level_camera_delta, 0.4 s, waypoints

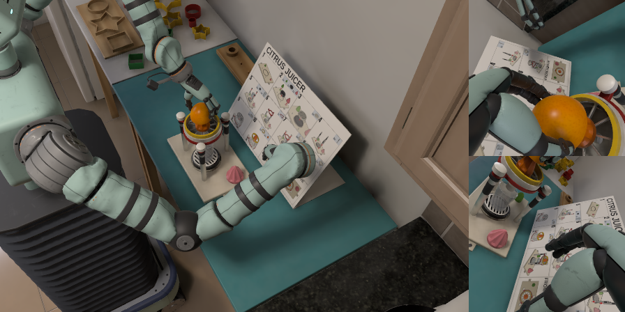R 87 966 658, 0 100 0, -21 0 98, 81, tips 12 -8 104, 18 86 105, 3 86 105. L -99 956 853, 1 100 0, -92 1 39, 51, tips 11 -8 104, 18 -71 105, 4 -72 105. Base. Camera 1999, -1 81 59, 100 1 0

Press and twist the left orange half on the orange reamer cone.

R500501501t500500500i500500500m500500500 L499516500500500501486t503467492i499522497m500513498
